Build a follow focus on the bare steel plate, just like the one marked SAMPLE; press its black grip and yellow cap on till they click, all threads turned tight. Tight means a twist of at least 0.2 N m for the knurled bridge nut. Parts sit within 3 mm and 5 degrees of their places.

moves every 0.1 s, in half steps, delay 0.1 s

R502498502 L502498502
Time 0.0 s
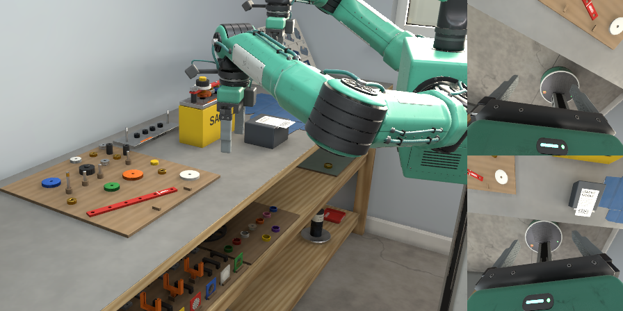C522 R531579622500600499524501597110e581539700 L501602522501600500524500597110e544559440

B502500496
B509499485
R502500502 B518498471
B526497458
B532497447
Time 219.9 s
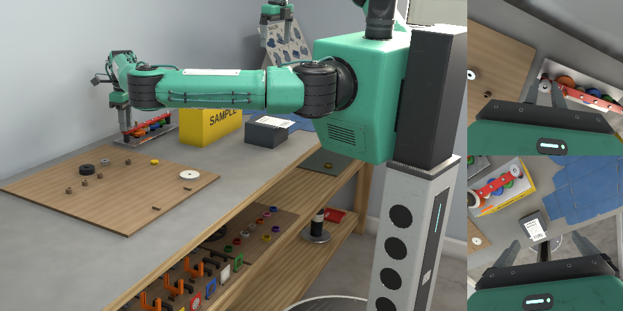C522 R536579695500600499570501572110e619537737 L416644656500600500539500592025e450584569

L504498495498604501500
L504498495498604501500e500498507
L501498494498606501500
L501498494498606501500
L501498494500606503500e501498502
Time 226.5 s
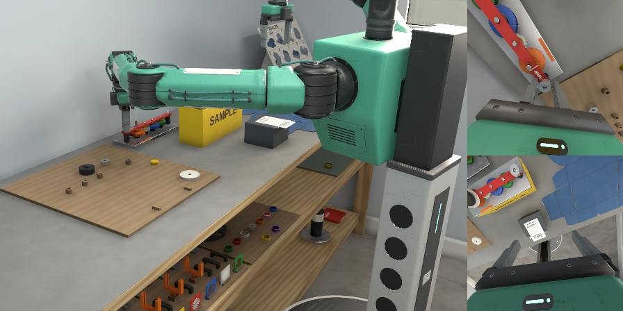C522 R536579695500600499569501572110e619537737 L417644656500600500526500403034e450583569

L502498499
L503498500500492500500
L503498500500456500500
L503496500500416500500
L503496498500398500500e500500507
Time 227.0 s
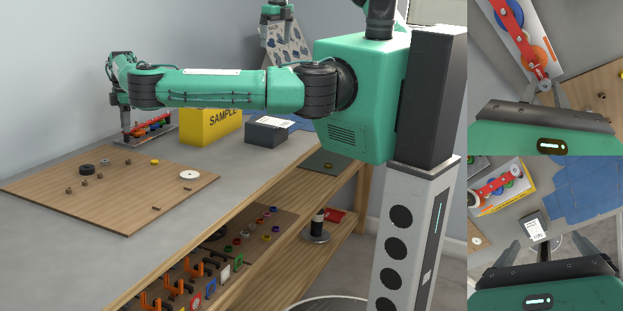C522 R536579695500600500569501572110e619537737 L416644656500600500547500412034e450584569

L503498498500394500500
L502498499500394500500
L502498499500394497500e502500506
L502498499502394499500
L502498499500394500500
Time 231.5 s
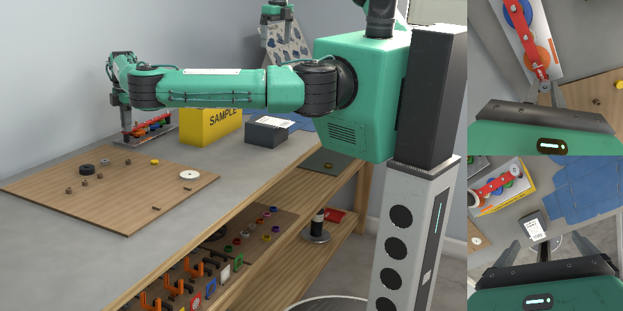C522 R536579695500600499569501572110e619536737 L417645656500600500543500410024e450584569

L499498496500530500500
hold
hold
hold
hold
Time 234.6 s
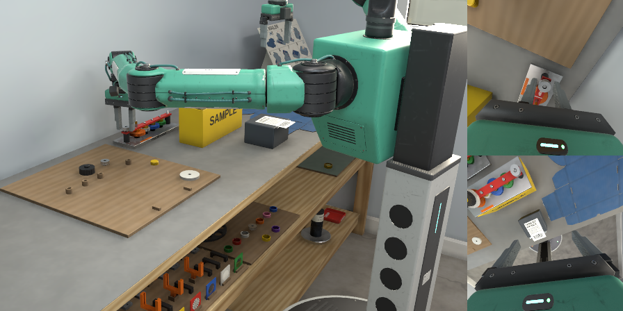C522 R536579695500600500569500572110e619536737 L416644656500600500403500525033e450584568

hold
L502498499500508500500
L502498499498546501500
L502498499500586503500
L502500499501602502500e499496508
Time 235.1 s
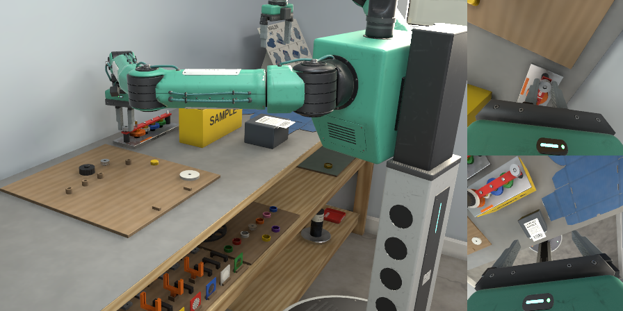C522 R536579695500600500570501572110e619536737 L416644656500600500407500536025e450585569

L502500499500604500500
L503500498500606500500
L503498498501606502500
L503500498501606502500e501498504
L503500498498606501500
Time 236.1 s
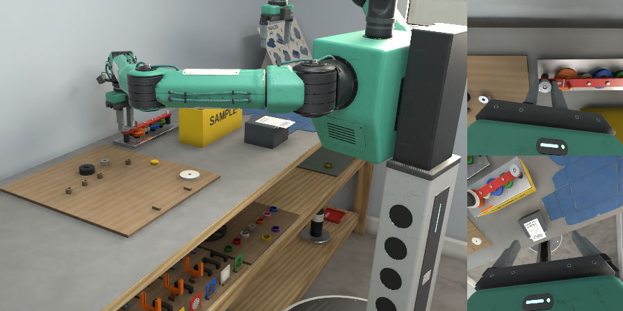C522 R536579695500600499570501572110e619536737 L416645657500600500572500569025e450584569

L502500493498604501500e501500504
L502500493498606501500
L501500494498606501500
L501500494498606501500e502502506
L501500494498606501500
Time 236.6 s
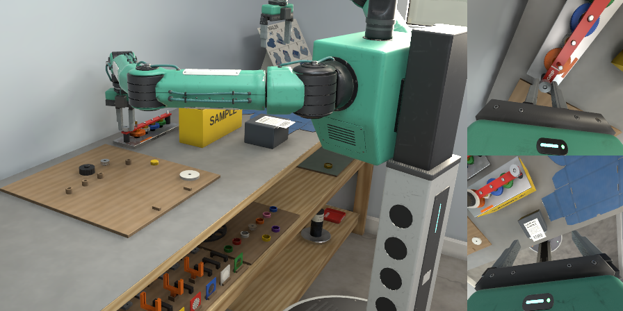C522 R536579695500600499570501572110e619537737 L417645657500600500597500475025e450584569

L500500493500604503500e499498508
L498500494500600503500
L498498494500582503500
L498498494500558503510
L499498496498530501500
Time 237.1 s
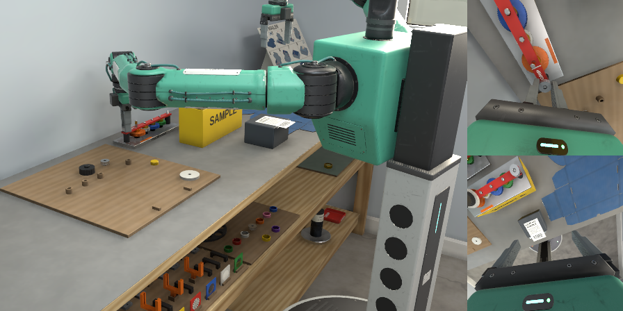C522 R536579695500600499570501572110e619537737 L417645656500600500537500407025e450584569

hold
L499498496501500502500
hold
hold
L502498499500492500500
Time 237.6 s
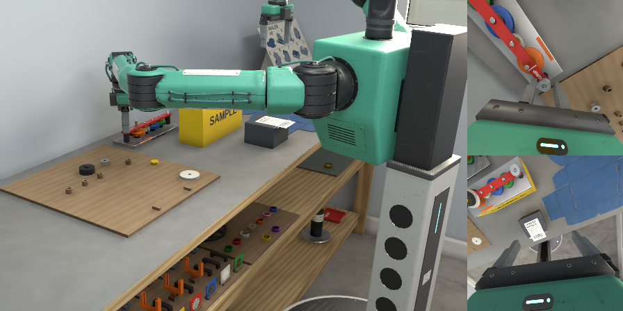C522 R536579695500600500569501572110e619537737 L416645656500600500525500403035e450584568

L503498500500456500500e500496513
L503498500500416500500
L502496499500400500500
L502498499500398500500e500500510
L502498499500396500500
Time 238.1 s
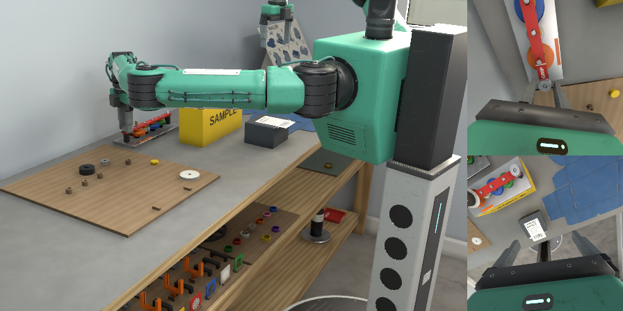C522 R536579695500600500569501572110e619537737 L416645656500600500570500429035e450584568

L503496500500396500500
L502498499500396497500
L502498499502396499500e500500510
L502498499500396500500
L504498499500400500500
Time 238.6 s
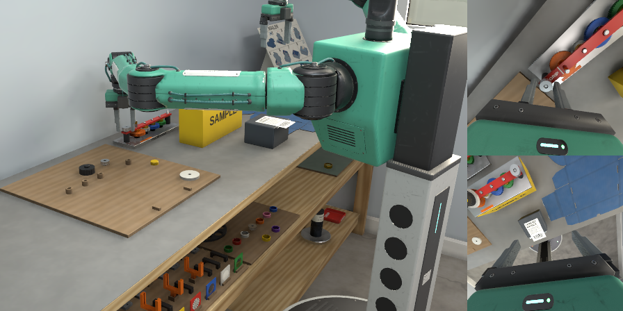C522 R536579695500600500569501572110e619537737 L416645656500600500598500520035e450584569

L504500499500420500500
L502496499500444500465e500498507
L502496499500470500500
L500496497500490500500
hold
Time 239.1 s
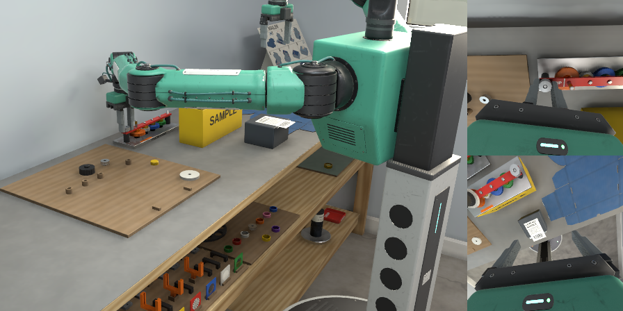C522 R536579695500600499570501572110e619537737 L417645656500600500565500576025e450584569

L500496497500506500500
L500496497500538500500
L500496497500574500500
L500496497500588500500e500498510
L500496497500590500500
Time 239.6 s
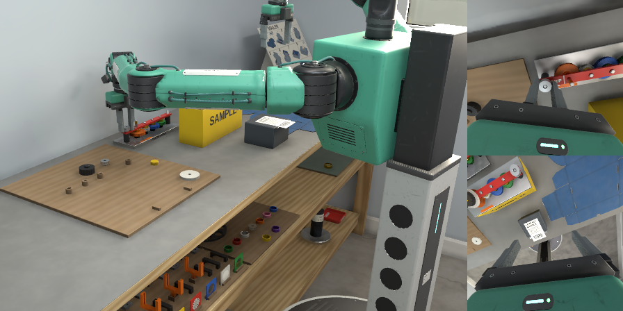C522 R536579695500600499570501572110e619537737 L417645656500600500583500555024e450585569

L500496497501592502500
L500496497501592502500e501500504
L502498499500590503500
L502498499500588503500
L502498499500574500500
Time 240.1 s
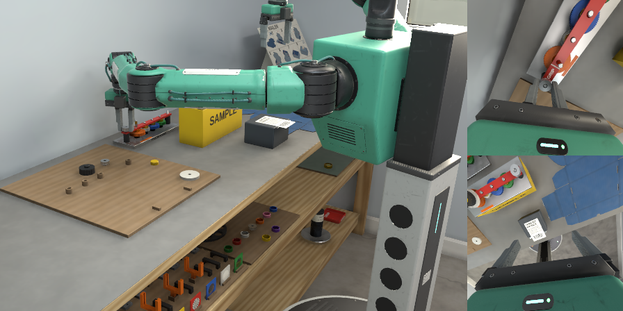C522 R536579695500600500569501572110e619537737 L416645656500600500597500474026e450584568

L503498500500556500500e500494510
L503498500500532500500
hold
hold
hold
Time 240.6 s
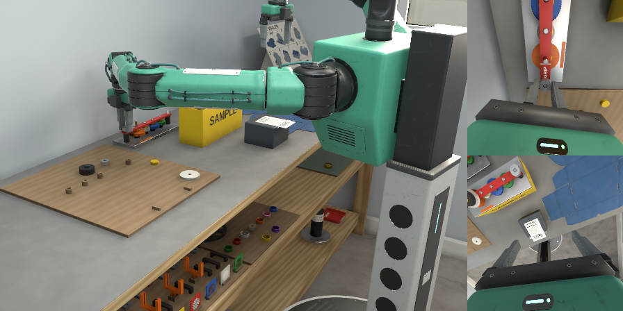C522 R536579695500600499569501572110e619537737 L416645656500600500577500436024e450583569

hold
hold
L504498499
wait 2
L506498501500516500500
L506498501500530500500
L504498499500530500500
L503498498500522500500
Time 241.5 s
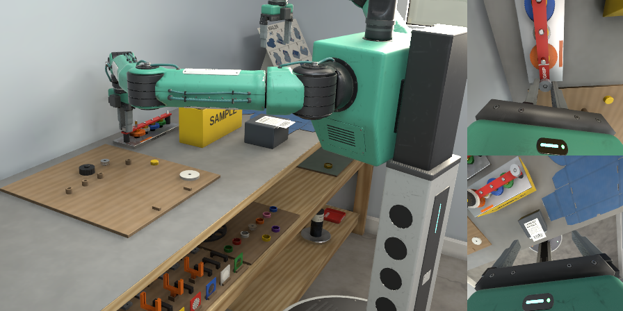C522 R536579695500600500569501572110e619537737 L416645656500600500570500429025e450584569

L503498498500514500500
hold
hold
L504498499500502500510
hold
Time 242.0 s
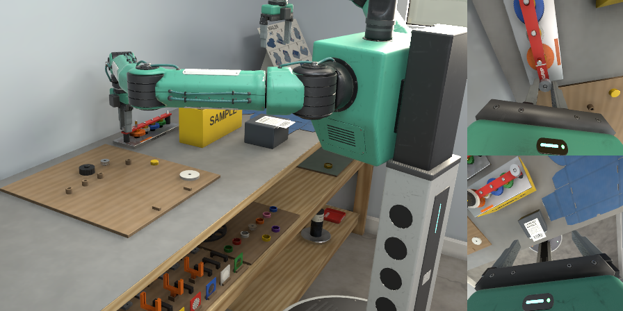C522 R536579695500600500569501572110e619537737 L416645656500600500562500422025e450584569

hold
L502496499
L502494499
L502484499
L502472496501496502500
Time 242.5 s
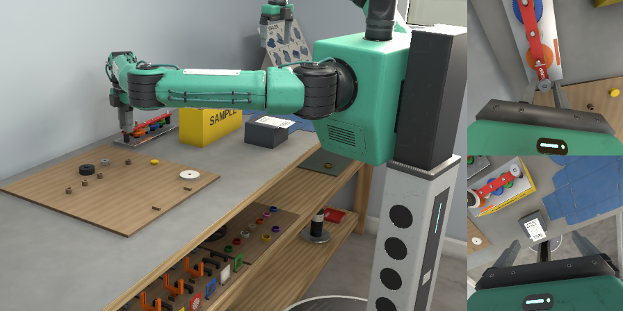C522 R536579695500600500569501572110e619537737 L417644656500600500562500421035e450584569

L500464480500476500500
L496462461500454500503
L492474446500432500500
L491490434500418500500e498492447
L490502430499412498500
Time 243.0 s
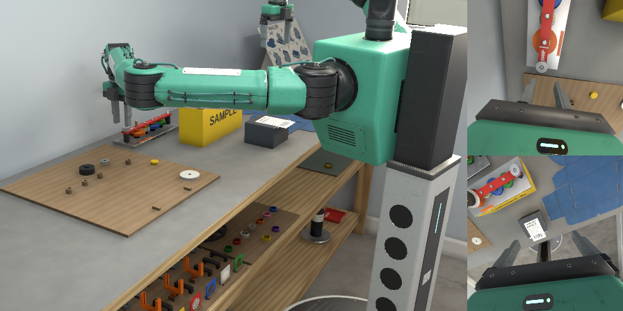C522 R536579695500600499569501572110e619537737 L415637647500600500588500453038e450581561

L490506430499410498500
L492510429500410500500
L490508430500412500500e505502446
L490510430499412498500e509500446
L490512430500410500500e509502448
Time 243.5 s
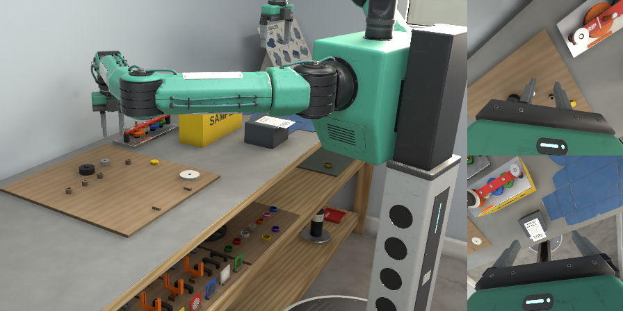C522 R536579695500600500570501572110e619537737 L412640627500600500594500535038e451581544

L491516432500414500500
L493520438502420499500
L497528455502442499500
L498532474500466500500
L499520488500484500500
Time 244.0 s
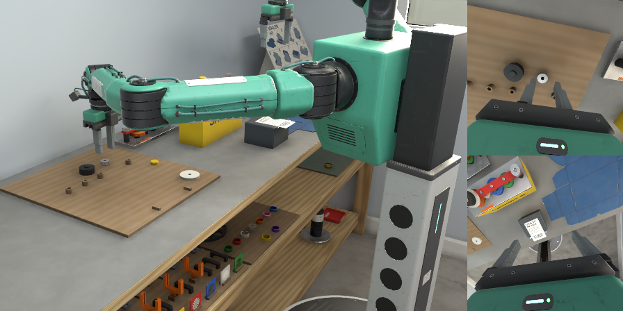C522 R536579695500600500569501572110e619537737 L409646611500600501549500587038e454583530

L502506496500494500500
hold
hold
hold
hold
L503512500
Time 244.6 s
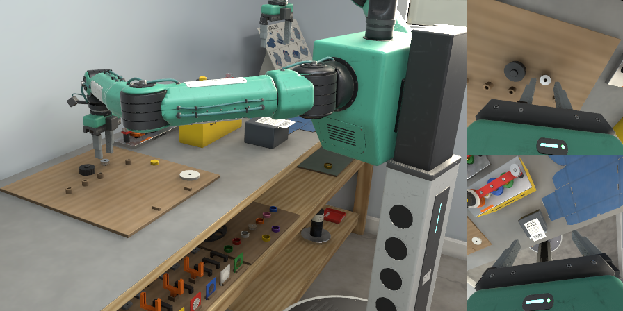C522 R536579695500600500569501572110e619537737 L409648610500600500545500589038e454584528

L503526500
L503528500
L503522500
L503512500
L503504500500500500462
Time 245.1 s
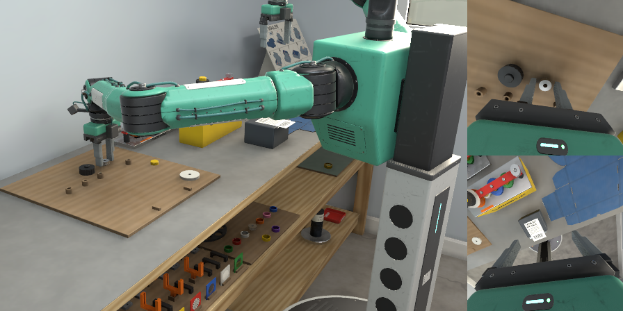C522 R536579695500600500569501572110e619537737 L409655610500600500545500589038e454586529

hold
hold
hold
L503494500
L505474506498498501500
L509450516500492500500
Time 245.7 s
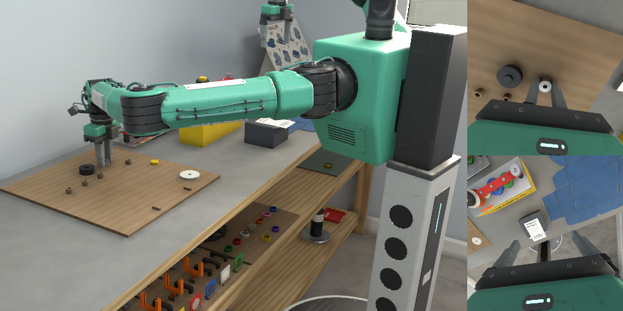C522 R536579695500600500569501572110e619537737 L409655611500600500545500589024e454587529

L519438543500476500500e490476533
L529438573500460500500
L538446594500452500500
L541458602500446500500
L542466606500444500500
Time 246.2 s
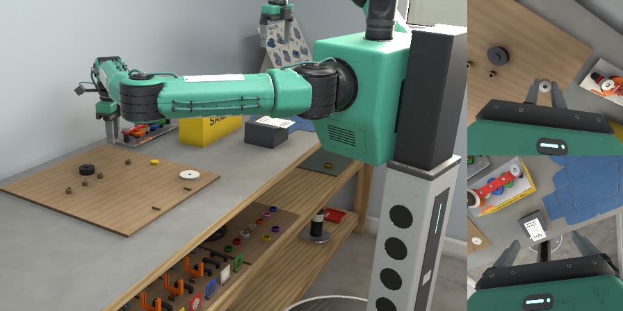C522 R536579695500600500570501572110e619537737 L415641626500600500519500598024e451582539

L543470608500442500500
L543474608502442499500e497490600
L544478609502442499500e504488602
L546484608500440500500e509494606
L546490608500440500500e516494608
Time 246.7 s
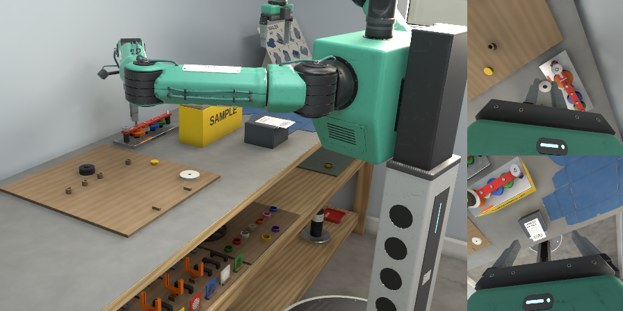C522 R536579695500600500569500572110e619537737 L426633656501600500464500593024e450579565

L544492609501440502500
L541494609501440502500
L543500608501440502500
L543506605501442502500
L538512594501450502500
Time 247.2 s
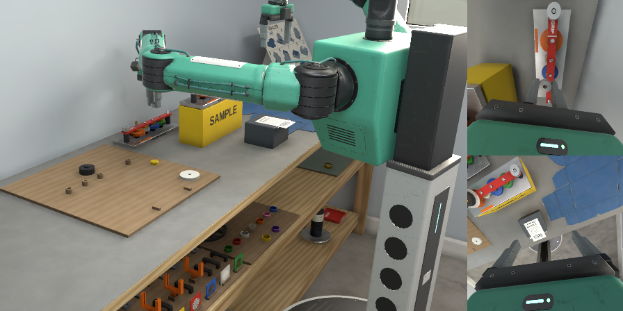C522 R536579695500600500569501572110e619537737 L437632686500600499419501559024e457579595

L530520577502458499500e550510590
L520528550502472499500
L510530523501484502500
L504520505
L502504499
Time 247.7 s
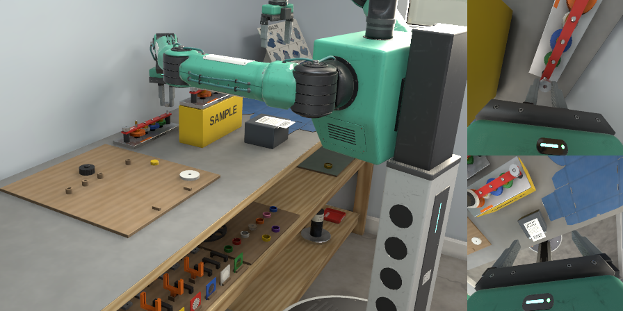C522 R536579696500600499569501572110e619537737 L444639705500600499404500528024e467582614

hold
hold
hold
L500500497
hold
L499500496
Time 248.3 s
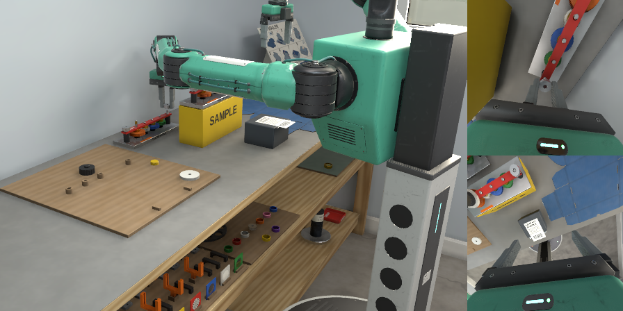C522 R536579695500600499570501572110e619537737 L444640705500600500404500528024e467582614

hold
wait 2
L502500496
L502504496
L500506497
L500508497
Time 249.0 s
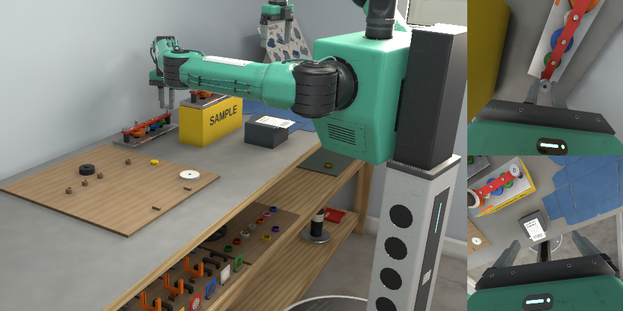C522 R536579695500600499569501572110e619537737 L444640704500600500404500528024e466583613

L502508496
L502508496
L502512496
L500514497
L500516497
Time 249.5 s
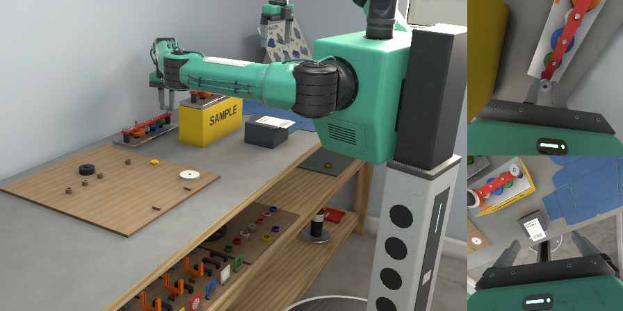C522 R536579695500600500569501572110e619537737 L444642705500600500404500528024e466583613

hold
hold
hold
L498502494500548500500
L498502494500598500500e505502506
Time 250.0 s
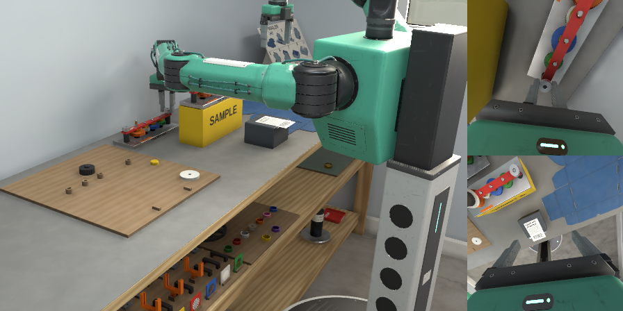C522 R536579695500600499570501572110e619537737 L444644705500600500404500528024e467584614

L498502494501616502500
L498502494501618502500
L498502494498618501500e506502505
L500502493500616503500
L500502493501616502500e501502504
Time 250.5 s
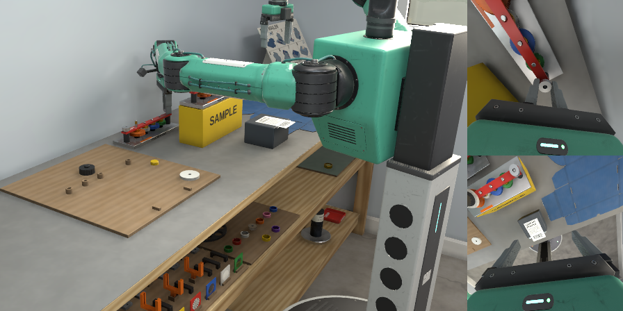C522 R536579695500600499570501572110e619537737 L444644705500600500475500597024e467584614

L500502493500618500500
L498502491498618501500
L498502491498618501500e505500504
L498502491498618501500e505498506
L498502491498618501500e506504508
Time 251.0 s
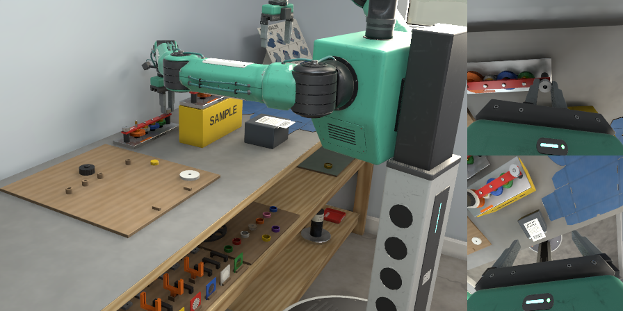C522 R536579696500600499569501572110e619537737 L444644705500600500576500565024e466584613

L497502492500618500500e505504504
L497502492501618502500e502500503
L497502492500616503500
L497502492500616503500
L497502492500618503500
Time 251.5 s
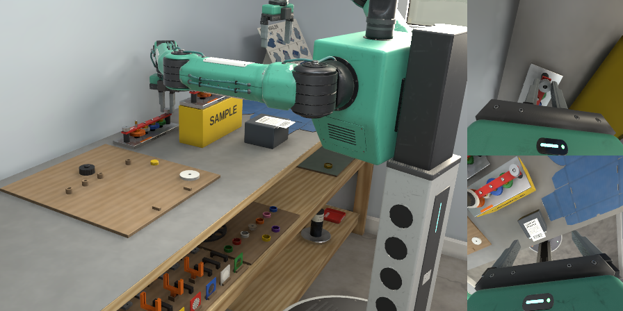C522 R536579696499600499570501572110e619537737 L444644705500600501592500460024e467584613

L497500492500614503500e504502509
L497500492498588501500e506498508
L497500492498560501510e506502508
L497500492500532503500e502500503
Le502500506
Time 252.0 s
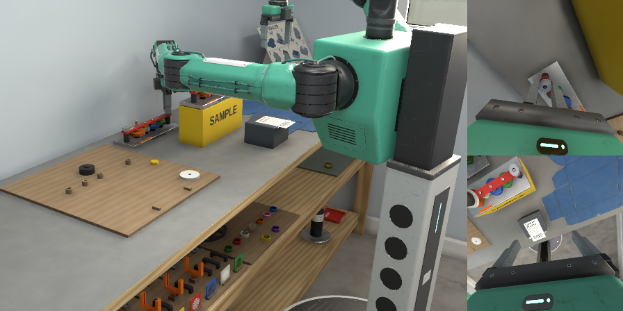C522 R536579695500600499569501572110e619537737 L444644705501600500526500403025e467584614

L500498497500502500500
L502496499500492500500
L503494498500452500500
L503492498500408500500
L500494497500388500500e506498511
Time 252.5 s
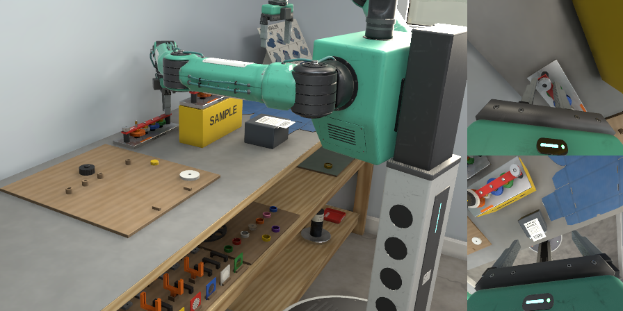C522 R536579695500600499569501572110e619537737 L444644704500600500537500407034e466584613

L500496497499386498500
L502498499500386500500
L503500498500384500500e504502509
L502498496502384499500
L500496497502386499500
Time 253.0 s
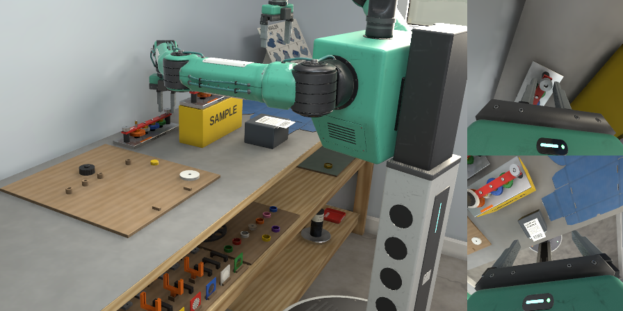C522 R536579695500600499570501572110e619537737 L444644704500600500599500489034e467584613

L500498497499386498500e508500507
L503498498499384498500
L502498499500384500500
L500498497500386500500e505500506
L500498497500386500500
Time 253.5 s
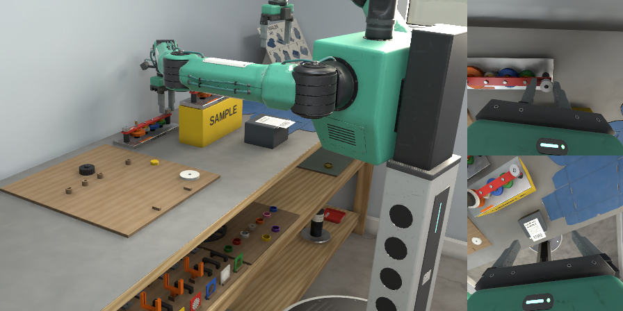C522 R536579695500600499569501572110e619537737 L444643704500600500554500584034e466584613

L503496498500386500500
L503500498500384500500
L500498497500384500500e505500504
L500498497502386499500
L500496497502390499500
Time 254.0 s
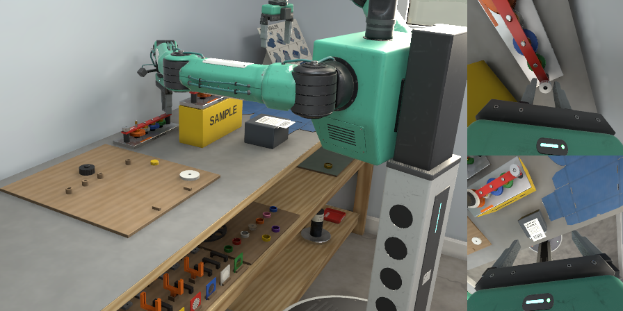C522 R536579695500600499569501572110e619537737 L444644704500600500449500586034e467584613

L503500498500412500500
L503498498500440500465e505496506
L502498499500470500500
L500496497
hold
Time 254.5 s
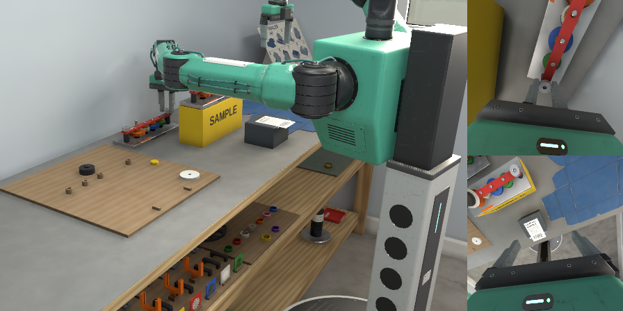C522 R536579695500600499569501572110e619537737 L444643704500600500406500533025e466583613

L500498497500508500500
L500498497500550500500
L500498497500594500500
L500498497500612500500
L502498496501614502500e503500508
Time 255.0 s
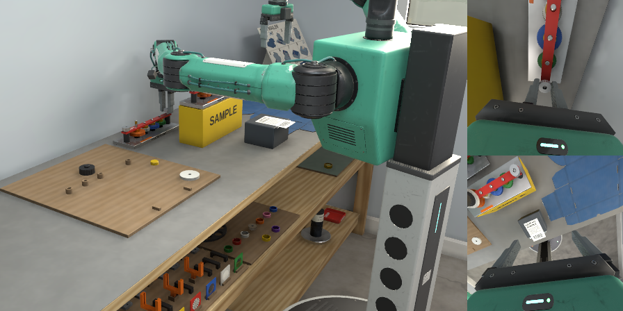C522 R536579695500600499570501572110e619537737 L444643704500600500424500565025e467584613

L502498496501614502500
R502498496 L504498495500616500500
L504498495500616500500e505498506
L504498492500614500500
L504498492500614500500
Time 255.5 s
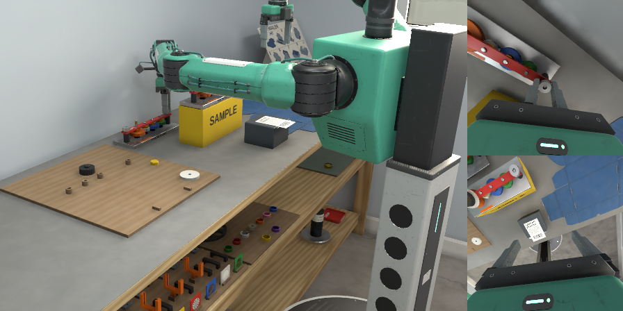C522 R536579696500600499570501572110e620537737 L444643705500600500523500597025e467583614

L503498490498616501500
L501498492498616501500e506500505
L500498490498614501500
L500498490498614501500
L499498488498614501500e504498509
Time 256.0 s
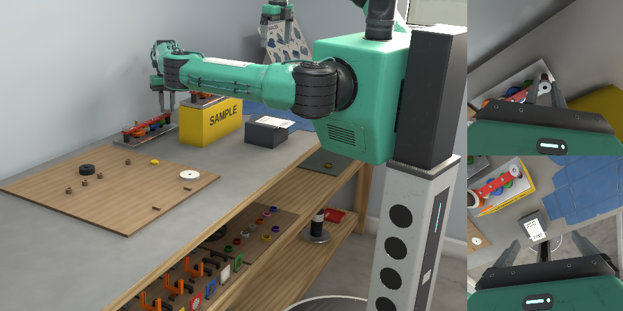C522 R536579696500600499570501572110e620537737 L444644705500600501597500523025e466584613

L499498488498614501500
L497498490498614501500
L496498491500616503500
L496498491500610503500e504498505
L496498491500586503500
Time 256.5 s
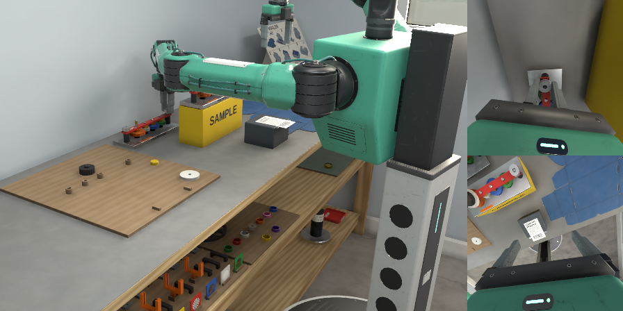C522 R536579695500600499569501572110e619537737 L445644705501600500564500424025e467584613

L496498491498558501510
L497498492498530501500
L499498496501510502500
hold
hold
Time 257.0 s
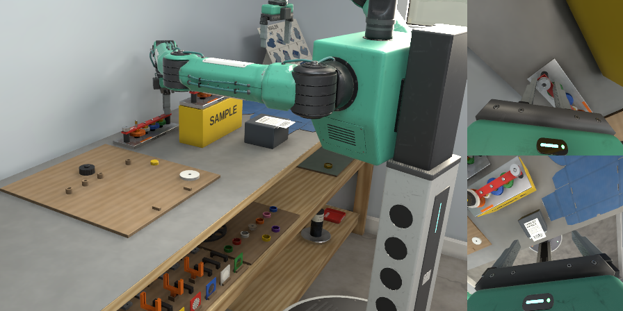C522 R536579695500600500569501572110e619537737 L444644704500600500521500402034e466584613

hold
hold
hold
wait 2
L503496498
hold
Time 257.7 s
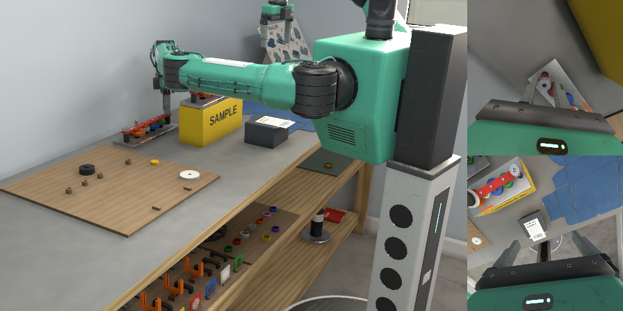C522 R536579695500600499569501572110e619537737 L444644704500600500522500402034e466584613

L502496499
hold
hold
hold
L502498496500452500500
L502498496499402498500e506500508
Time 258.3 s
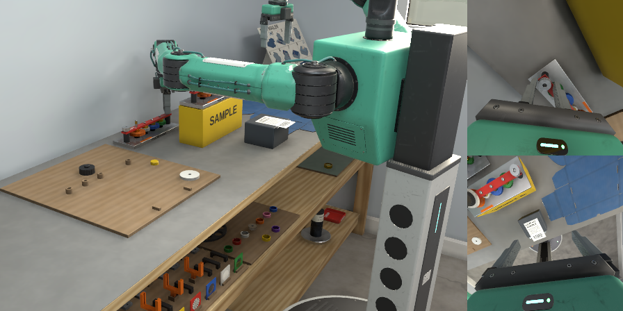C522 R536579695500600499569501572110e619537737 L444643704500600500522500402034e466584613

L500498497499386498500
L502496499500386500500
L503498498500386500500
L500498497500384500500e505502506
L502498499500384500500
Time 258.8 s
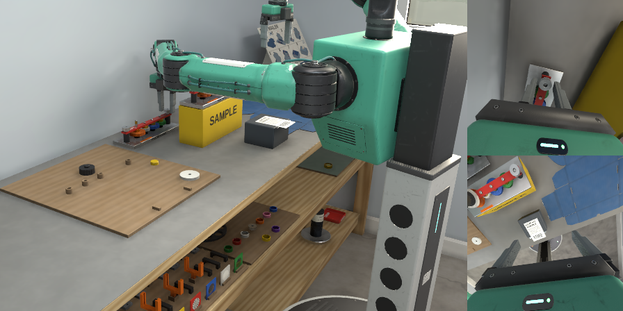C522 R536579695500600499569501572110e619537737 L444643704500600500595500468034e466584613

L502498499500386500500e506498505
L503498498499386498500
L500496497500384497500
L500498497500386500500e505502504
L500498497500386500500
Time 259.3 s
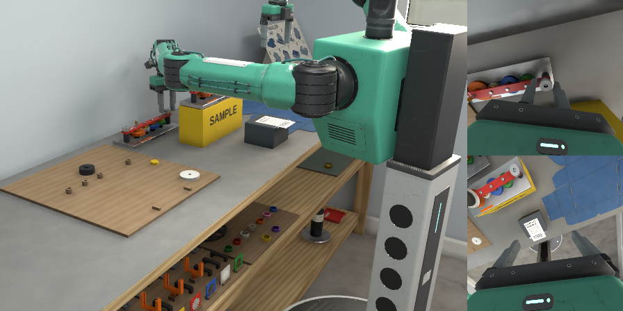C522 R536579695500600499569501572110e619537737 L444643705500600500571500570034e467584614

L503498498500386500500
L502500496500384500500e504498505
L500498497500384500500
L500496497500386500500
L503498498502386499500
